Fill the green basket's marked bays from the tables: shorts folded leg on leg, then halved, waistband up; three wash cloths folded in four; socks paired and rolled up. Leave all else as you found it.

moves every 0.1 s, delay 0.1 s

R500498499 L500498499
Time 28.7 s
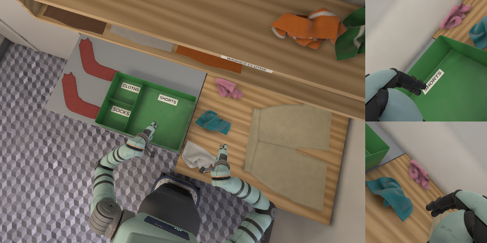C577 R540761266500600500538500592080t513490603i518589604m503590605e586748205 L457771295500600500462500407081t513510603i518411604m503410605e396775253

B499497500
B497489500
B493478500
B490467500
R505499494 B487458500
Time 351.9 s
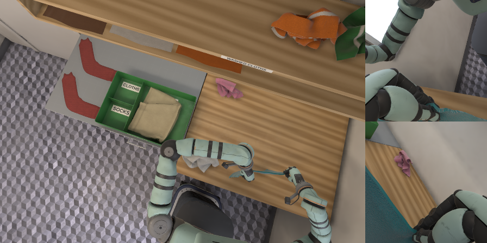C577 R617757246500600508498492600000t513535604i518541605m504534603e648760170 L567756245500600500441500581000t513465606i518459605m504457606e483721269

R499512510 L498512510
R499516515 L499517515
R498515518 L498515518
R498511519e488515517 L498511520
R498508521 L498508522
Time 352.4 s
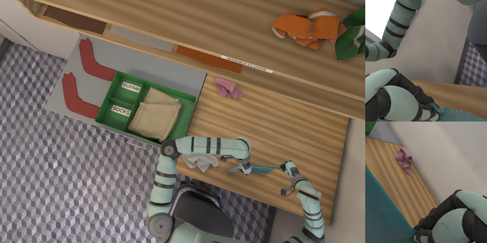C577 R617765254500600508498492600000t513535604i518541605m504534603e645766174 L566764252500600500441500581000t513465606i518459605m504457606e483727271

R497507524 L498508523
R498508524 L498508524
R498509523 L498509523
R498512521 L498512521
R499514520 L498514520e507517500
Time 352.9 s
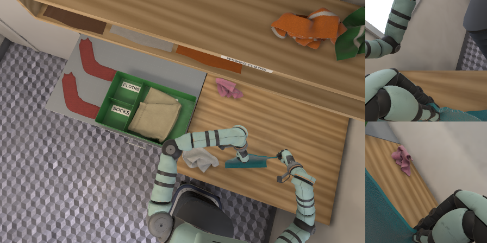C577 R617770266500600507498493600000t513535604i518541605m504534603e638771184 L566769265500600500441500581000t513465606i518459605m504457606e484732271

R499516519 L499516520
R498517518 L499518519
R498518516 L498519516
R499519513e487513506 L498519512
R499519507 L499519507
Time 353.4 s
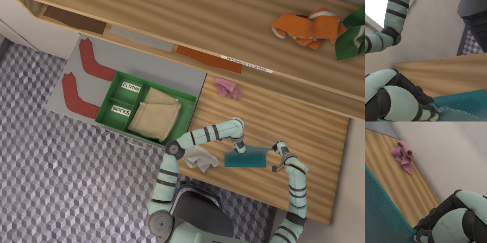C577 R617781278500600508498492600000t513535604i518541605m504534603e632775189 L566781277500600500441500581000t513465606i518459605m504457606e486740271

R499518502 L499518503
R499517497 L499517497
R499515494 L499515494
R499509495 L499509495
hold
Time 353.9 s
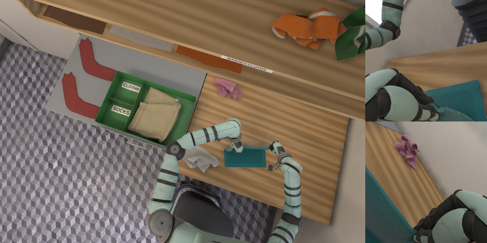C577 R617791278500600508498492600000t513535604i518541605m504534603e629782187 L566791277500600500441500581000t513465606i518459605m504457606e487746270

hold
L499498499
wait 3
R499502493503502500500 L497503495502502501500
R498507487506503500500 L496507491504503502500
R498509484506503500500 L496509489504504503500
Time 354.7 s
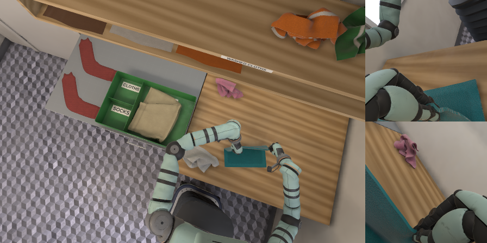C577 R616793276501599511500489599000t513535604i518541605m504534603e629784185 L565793276499600502443497582000t513465606i518459605m504457606e487746270

R498510483506502500500 L496510487504504503500
R499511483506501500500 L497511485504504503500
R499511482506501500500 L498511484504504503500
R499512482506500500500 L499512482504504503500
R499512482506500500500 L499512481504504502500
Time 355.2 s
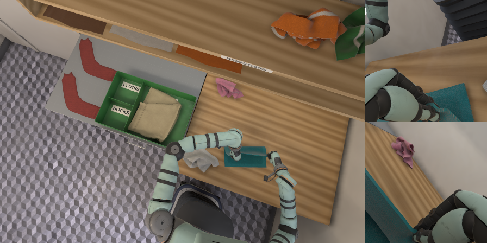C577 R616800267501597523503477597000t513535604i518541605m504534603e629793171 L564799268494599511449488585000t513465606i518459605m504457606e486748270

R499513483507500500500 L500512482505504502500
R498513484507500500500 L499513484505504503500
R499513485507500500500 L499514486505504503500
R499514487507500499500 L499513487505504502500e507502498
R499514488506500499500 L499513488505504502500
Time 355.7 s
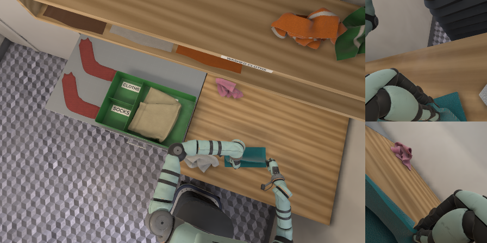C577 R616808259501593536503464593000t513535604i518541605m504534603e626801155 L564807260490597520457477587000t513465606i518459605m504457606e489751269

R498511490506500500500 L499511489504504502500
R499506494 L499506494
hold
hold
hold
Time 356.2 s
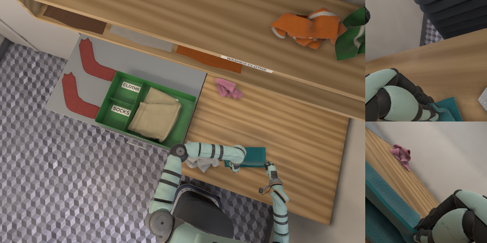C577 R616812256502591542503458591000t513535604i518541605m504534603e622804147 L564812257489596525461472588000t513465606i518459605m504457606e491751269

hold
hold
R499502498 L498502498502502500500
R499507497 L498507497502503501500
R499508497 L498508497502503501500
R499507498 L498507497502503501500
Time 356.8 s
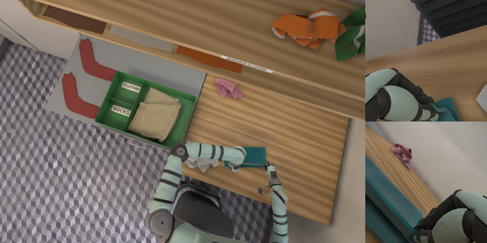C577 R616814255502591542503458591000t513535604i518541605m504534603e621805146 L564814256489596527463471588000t513465606i518459605m504457606e491752268

R499504498 L498504497
L499500499501501500500
L499499500
hold
hold
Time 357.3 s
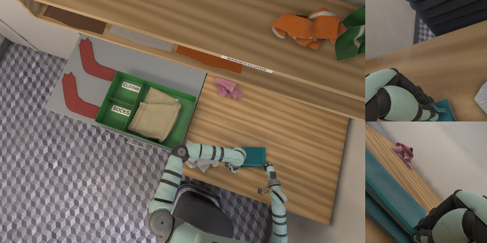C577 R616816255502591542503458591000t513535604i518541605m504534603e621805145 L564816256489595529466469589000t513465606i518459605m504457606e492753268

hold
Rt503526486i497482490m501496497 Lt504467484i497518491m501511494
Rt501511494i499497498m500508500 Lt502485493i499503498m500500497
Rt499492499i501513501m499518502 Lt500508499i500488500m501488499
Rt499484501i500517501m499519503 Lt500514499i500483500m502485499
Rt499481502i500517500m500518503 Lt501517499i499483500m502486500
Rt499486501i499511498m501517501 Lt500512499i499490500m501492500
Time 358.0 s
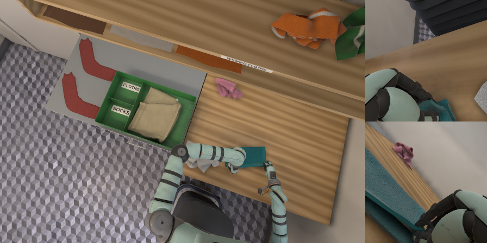C577 R616816255502591542503458591007t513530604i519552606m503547604e621805145 L564816256489595529466469589009t512470605i518449605m503448605e492753268

Rt500496500i499507498m502514500 Lt500505500i500497500m500497500
Rm502510500 Lt500501500i500501500
Rt500502500i499500499m501506500 Lt500499500
Ri499497500m500503500 Lt500499500i500501500
Ri498495500m500501501
Ri498494500m500500501
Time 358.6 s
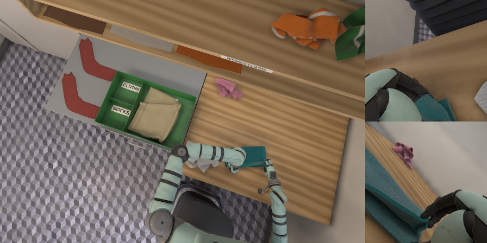C577 R616816255502591542503458591032t513520605i518565604m504564604e621805145 L564816256489595529466469589027t513480604i518441605m503441605e492753268

Ri499493500m500499501
Ri499494500m500499501
Ri500495500m500499501
R499498499i500497500m500498500 L499498498
R499496493i501500501m500497500 L499495493500498500500
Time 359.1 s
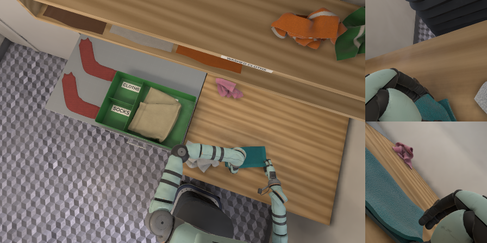C577 R616816255502591542503458591027t513520605i517557605m504562606e621805145 L564816256489595529466469589027t513480604i518441605m503441605e492753268

R499493487498499500500i501502501 L498493489500496500500
R499490491496495500500e511491499 L498490492498493499500
R499488498495491499500e519485507 L499488497497491497500
R499485502495489499500e526478512 L499487500496490497500
R500482504494488499500e528474515 L499485501495488497500
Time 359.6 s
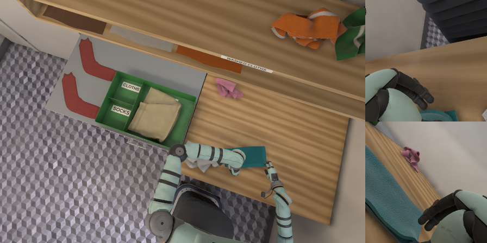C577 R616812251499593536494464593026t513520605i518559606m504560606e626801144 L563812252488596525455472585027t513480604i518441605m503441605e490751269

R500481505493487499500 L499483501495488497500
R499480505493486499500 L498484501496488497500
R499481505494486499500 L499485501496487496500
R499484506494485498500 L499487501495487496500
R499489506494485498500 L499490502496487497500
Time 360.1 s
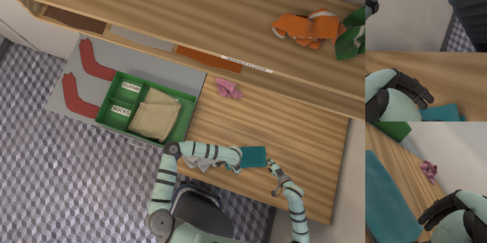C577 R616804254494597525471475592026t513520605i518559606m504560606e639786153 L564804253489598515436481575027t513480604i518441605m503441605e484748271

R499493507495485498500 L499493502497487497500
R498495507497484498500 L500494502498486497500
R497495508498484497500 L501495501499486497500
R496495508497484497500 L502495501500487497500
R496495509497484497500 L503495502499487498500
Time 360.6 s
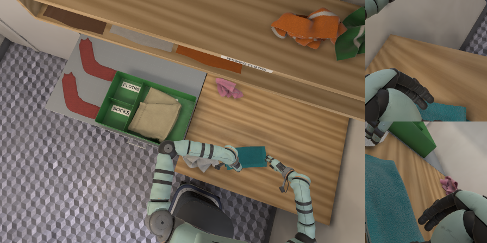C577 R616801258492599514444484581026t513520605i518559606m504560606e642778164 L564801254492599507418489556027t513480604i518441605m503441605e478747272

R496496510498485497500 L503495502499487498500
R495497510498485497500 L503496502499487497500
R495496511497485497500 L504497502499487497500
R495496511497485497500 L505497502499487498500
R494497511498486497500 L506496502499488498500
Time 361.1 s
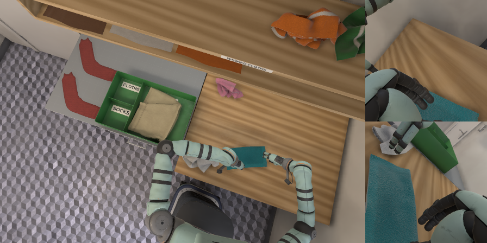C577 R614799264495600506419492559026t513520605i518559606m504560606e640774178 L567799255495600503405494531027t513480604i518441605m503441605e476746272

R495498511498487497500 L506497502500489497500e502496500
R495498511498487497500 L505497502500489497500
R494498510498487497500 L505498502499489498500
R494497510498488497500 L505498502499490498500
R495498510498489498500 L505498502500491498500
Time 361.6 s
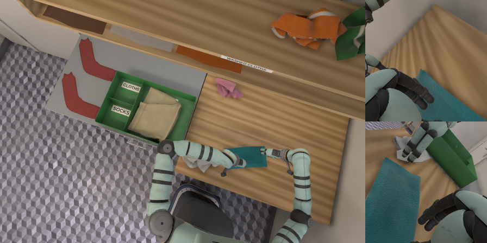C577 R611799270499600501407499536026t513520605i518559606m504560606e634768191 L571799257498600501401498510027t513480604i518441605m503441605e477743272

R497498506499494499500 L503498501500494499500
hold
hold
R499498498
L498499498500499499500t500503500i500497500m500497500
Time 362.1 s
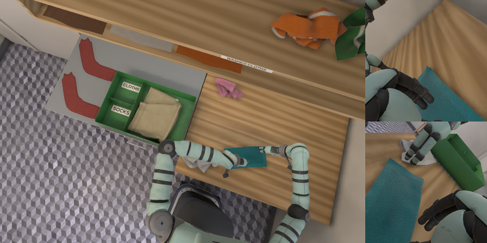C577 R610799273500600499404500529026t513520605i518559606m504560606e631766197 L572798258500600500400500503027t513480604i518441605m503441605e478743272

L495500496501496497500t500505500i500495500m500495500
L492501493502492496500
L490502491502489495500
L490502491502488494500
L490503491502487493500
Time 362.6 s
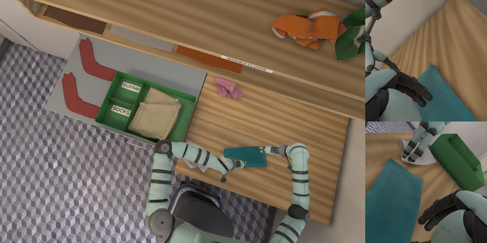C577 R610799273500600499404500529026t513520605i518559606m504560606e631766197 L569800255506600503401507489036t513485604i518436605m503436605e474746272

L490504491503487493500
L491506492503486493500
L492507492502486493500
L493507492502486493500
L494508493503485493500
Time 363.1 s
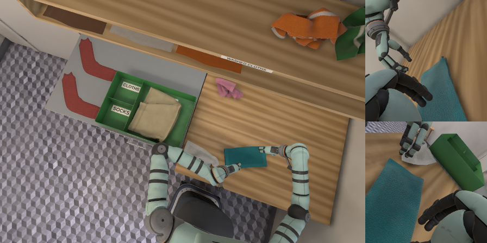C577 R610799273500600499404500529026t513520605i518559606m504560606e631766197 L565803251518598511409521465036t513485604i518436605m503436605e469758271

L494510494503485493500
L495510494503486493500
L496510496503486493500e503529488
L497511497503485493500e504528486
L499513498504487494500
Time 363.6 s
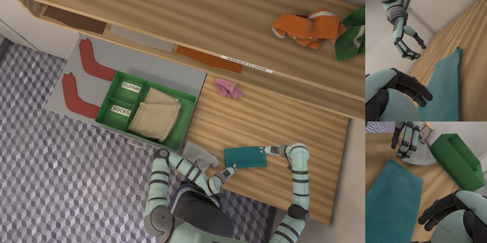C577 R610799273500600499404500529026t513520605i518559606m504560606e631766197 L563809249527594522426535442036t513485604i518436605m503436605e469775265

L500516498504489495500
L499516498504490496500
L499513499504490497500
L501507500503493498500
L502502502
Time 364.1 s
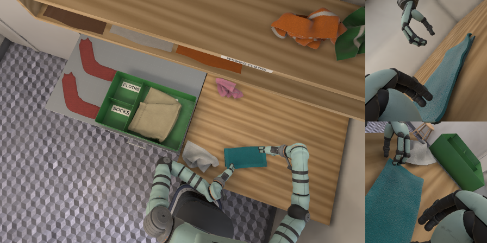C577 R610799273500600499404500529026t513520605i518559606m504560606e631766197 L563817249528590534441544432036t513485604i518436605m503436605e471789255

L503500504
L504499505t500501500
L503499504e504496504
Le502497503
L499499500
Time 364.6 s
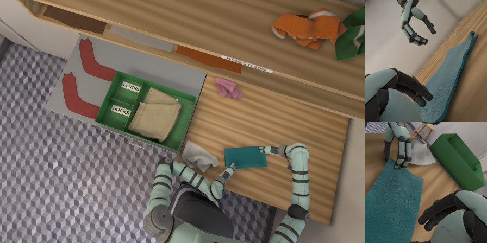C577 R610799273500600499404500529026t513520605i518559606m504560606e631766197 L565817251528589535443545431036t513485604i518436605m503436605e473789255

hold
Lt500498500i500503500m500503500
Lt500496500i500505500m500505500
L499499499500499499500t500496500i500505500
Lt500496500i500505500m500505500
Lt500497500i500505500m500505500
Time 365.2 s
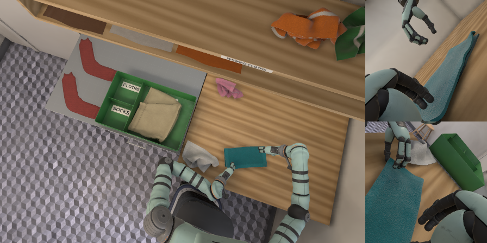C577 R610799273500600499404500529026t513520605i518559606m504560606e631766197 L565818251529589535444545431028t513481604i518441605m503440605e473790255

Lt500497500i500506500m500505500
Lt500497500i500506500m500505500
Lt500496500i500506500m500505500
Lt500496500i500506500m500505500
Lt500496500i500506500m500505500
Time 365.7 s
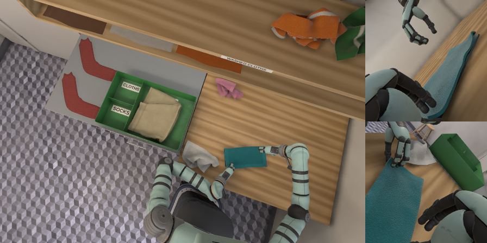C577 R610799273500600499404500529026t513520605i518559606m504560606e631766197 L565818251529589535444546431015t513477604i518450606m503448605e473790255

Lt500496500i500506500m500505500
Lt499496500i500506499m500505500
Lt499496500i500507499m500505500
Lt500495500i500506498m500505500
Lt500495500m500505500
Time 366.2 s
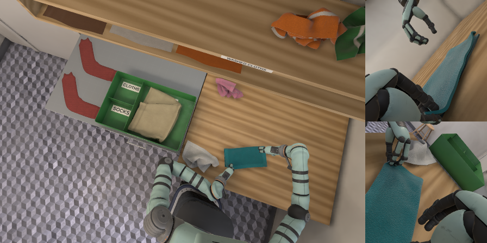C577 R610799273500600499404500529026t513520605i518559606m504560606e631766197 L565818251529589535444546431003t513472605i518457605m503455605e473790255

Lt500494500m500506500
Lt500496499i499501500m500501499
Lt501484495i499509497m501505497
Lt503473488i498518492m501509494
Lt504467483i497522488m501512493
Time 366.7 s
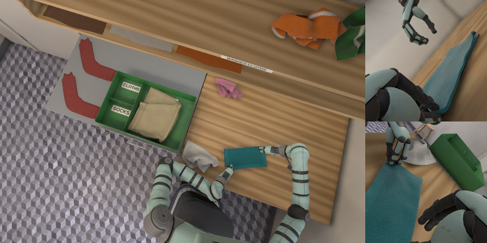C577 R610799273500600499404500529026t513520605i518559606m504560606e631766197 L565818251529589535444546431000t513471605i518457606m504458606e473790255

hold
hold
L499494500t504467483
L498490502m501509495
L498490503e499492506
L498491503i497522488
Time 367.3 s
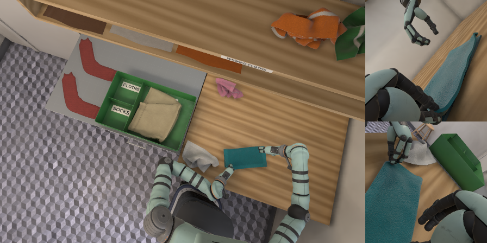C577 R610799273500600499404500529026t513520605i518559606m504560606e631766197 L565816252529589535444545431000t513470605i518458606m503462604e473789255

L497494504
L496497506
L495499507
L496501505
L498503502
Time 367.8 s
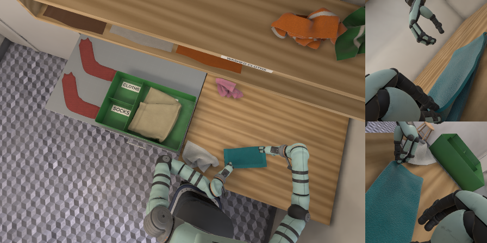C577 R610799273500600499404500529026t513520605i518559606m504560606e631766197 L563814255529589535444546431000t513470605i518458606m504462604e470786257

L499505500
L499503500
hold
L499499499
hold
Lm501508495
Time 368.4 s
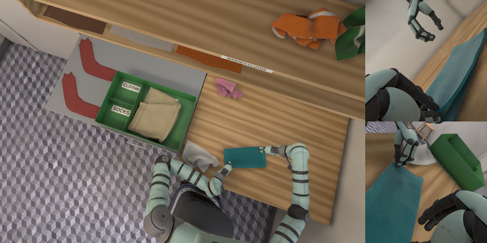C577 R610799273500600499404500529026t513520605i518559606m504560606e631766197 L563816256529589535444546431000t513470605i518458606m504462604e470787257

Lt502477489i498513493m500502497
Lt500495497i500495500m500489501
Lt499509499i500485500m500483501
Lt499513500i499487499
Li499487500m501487501
Lt500506501i499494500m500493501
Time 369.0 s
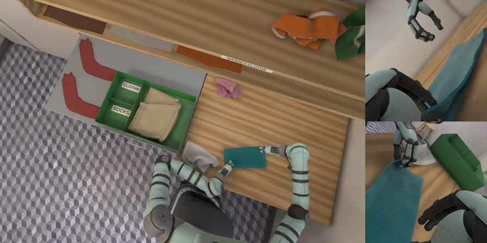C577 R610799273500600499404500529026t513520605i518559606m504560606e631766197 L563816256529589535444546431015t513475604i519447605m503448605e470787257

hold
Lm500499500
hold
Lt500499500
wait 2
L495496494
L492493490500501501500
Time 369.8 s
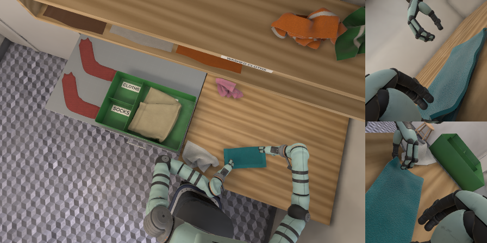C577 R610799273500600499404500529026t513520605i518559606m504560606e631766197 L562816255529589535444546431027t513480605i518441605m504441605e470787257

L494489493498505503500e497490508
L498487498496509505500e497478516
L500485501495511506500e497472518
L501482502494511507500e497468518
L501481502493512507500
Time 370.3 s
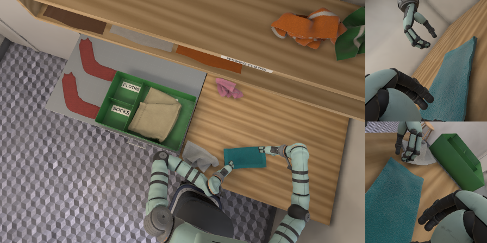C577 R610799273500600499404500529026t513520605i518559606m504560606e631766197 L561810253525593526432536437027t513480605i518441605m504441605e468780262

L501481502493513507500
L502483502494513507500
L503486503495514507500
L504489503496514507500
L507491502498515506500
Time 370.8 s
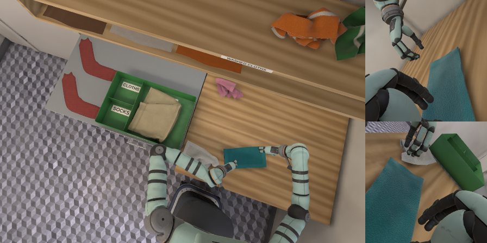C577 R610799273500600499404500529026t513520605i518559606m504560606e631766197 L562802254516598510413519454027t513480605i518441605m504441605e466762269

L510492502499515505500
L512492502498515505500
L514493503498515505500
L515494503499514505500
L516495502499513505500
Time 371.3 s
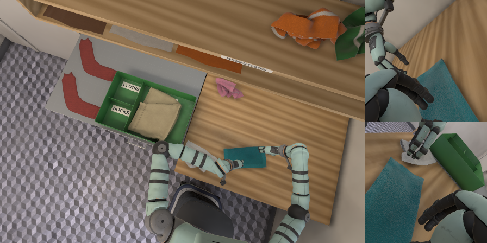C577 R610799273500600499404500529026t513520605i518559606m504560606e631766197 L568799256509600504403509478027t513480605i518441605m504441605e471751272

L516496502499513504500
L516496503499512504500
L515497502499511504500
L508498500e513496498
L502498499500502500500
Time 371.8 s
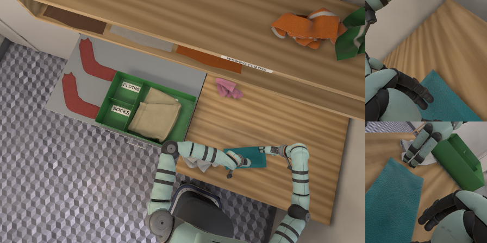C577 R610799273500600499404500529026t513520605i518559606m504560606e631766197 L577797257500600500400500502027t513480605i518441605m504441605e481746271

hold
hold
R486500501500496499500t500498500i500502500m500502500 L505502499500499500500t500502500i500498500m500498500
R474503502500493500500t500492500i500508500m500507500 L513505499t500508500i500493500m500492500
R470505503500492500500t500487500i500513500m500512500 L515507499500498500500t500513500i500488500m500487500
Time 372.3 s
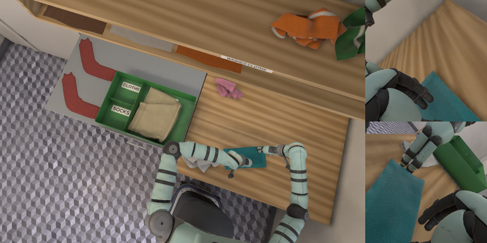C577 R606800273500600499403501525029t512519605i518560606m504561606e630766198 L579798257500600500400500502029t513481605i518439605m504440606e483746271

R470506502501491500500t500486500i500514500m500514500 L515508499t500515500i500486500m500486500
R472507502501490500500t500490500 L514510499501498499500
R475509501500490500500m500505499 L512511498501498499500
R480511501500490500500 L509512498500498500500i500499500
R486513501500490500500 L506514499500498500500
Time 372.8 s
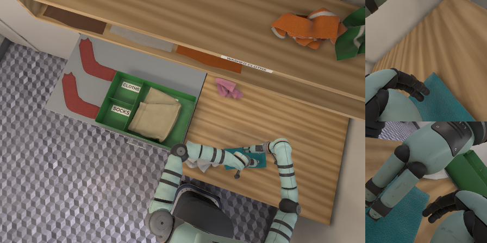C577 R593804275500600500400500509058t512504605i518575606m504575606e622769204 L587804257500600500400500499059t513496605i518425605m503425606e492750268

R492515500500493500500 L503516499
R496516499501495500500 L501518499500499499500
R499518498 L500519499
R499518498 L499518499
R500513499 L499513499
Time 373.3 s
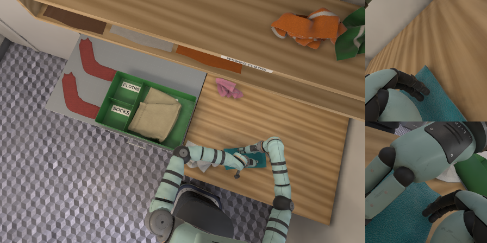C577 R589814275500600500400500497060t512503605i518575606m504576605e617772206 L589814257500600500400500497060t513497605i518425605m503424606e494757266

R499508499 L499508499
R499504499 L499505499
R499502499 L499502499t500497500i500502500m500501500
Lt501491500i500506500m500503499
L499501500t501485500i500510500m500506499
